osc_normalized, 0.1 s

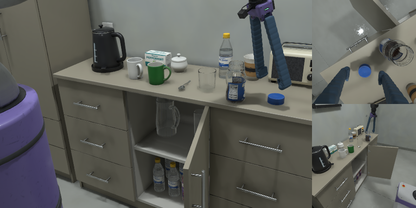R 954 -396 912, 23 -18 -96, 62 78 0, 110. Camera -307 -663 1386, 76 49 -42, 52 -85 -6

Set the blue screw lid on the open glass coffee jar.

[0.021, 0.002, -0.051, 0.000, 0.000, 0.000, -0.16]
